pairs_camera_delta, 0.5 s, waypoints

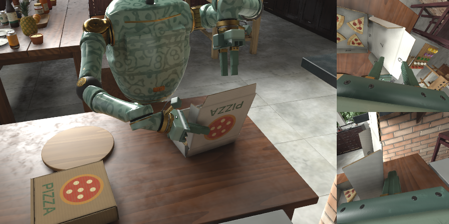R 115 58 949, 93 20 31, 17 52 -84, 0. L 189 -125 944, 5 99 10, 36 7 -93, 45. Base. Camera 718, -3 -85 -53

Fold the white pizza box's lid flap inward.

R: position x=+0 y=+0 z=+0 | L: position x=+18 y=+47 z=-14 rotation rx=-0.4 ry=-0.1 rz=+0.0 grip=+40
